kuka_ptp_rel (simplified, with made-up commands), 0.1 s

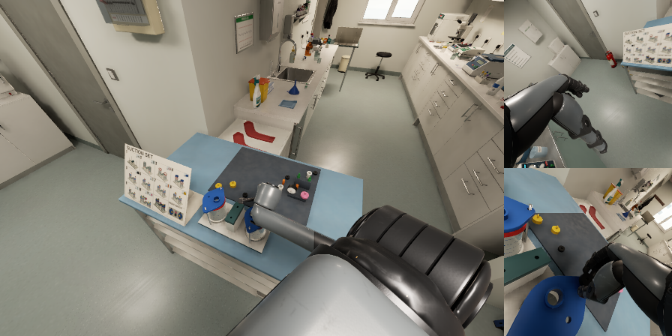R joints -16 32 -17 114 -10 -73 68, 440 -362 168, -1 -1 -100, 75 -66 0, 27, tips 17 25 124, 25 69 125, 6 67 124, -14 43 57. L joints -24 71 65 127 90 -97 16, 370 481 601, 0 0 -100, -100 0 0, 96, tips 17 13 122, 29 -106 123, 6 -107 125, -18 -107 121. Torso joints 929. Base. Head -38 45. Camera 113 -51 826, 56 -44 -71, -62 -79 0

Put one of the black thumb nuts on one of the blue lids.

R: PTP_REL {A1 -1.42, A2 5.97, A3 0.40, A4 0.78, A5 7.65, A6 7.73, A7 -8.56}
R: GRIP(33.0)
R: SET_thumb({thumb_x -0.2, thumb_y 0.3, thumb_z 1.0})
R: SET_ring({ring_x 0.0, ring_y -2.2, ring_z 1.3})
L: PTP_REL {A1 0.00, A2 -0.05, A3 0.10, A4 0.11, A5 0.04, A6 -0.08, A7 0.05}
